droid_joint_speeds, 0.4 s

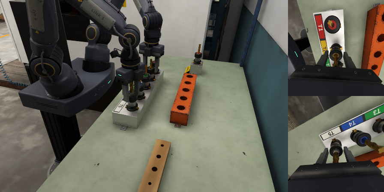R joints -27 22 -20 113 -17 50 -141, 403 -176 972, 0 0 -100, 33 94 0, 51. L joints -12 28 14 109 -30 56 125, 401 89 972, -1 0 -100, 98 -18 -1, 49. Torso joints 528. Base. Camera 648 -771 1369, -26 81 -53, 95 32 1

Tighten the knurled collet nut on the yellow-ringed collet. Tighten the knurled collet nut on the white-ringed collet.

[-0.01, 0.01, -0.02, 0.00, 0.01, 0.00, 0.09, 0.99, 0.01, 0.01, 0.02, 0.00, -0.01, 0.00, -0.10, 0.72, 0.000, 0.000, 0.000, 0.000]
